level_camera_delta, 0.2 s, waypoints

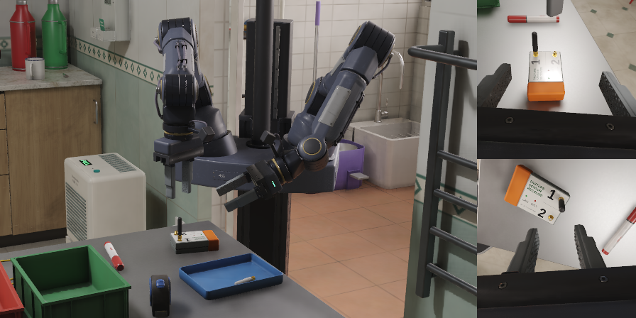R -119 542 1667, 0 100 1, -62 1 -78, 40. L -14 573 1712, -88 45 -17, -19 0 98, 102. Camera 1504, 1 27 96, 100 -2 0

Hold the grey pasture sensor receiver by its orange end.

R505510487500512500500 L488534487500490501500
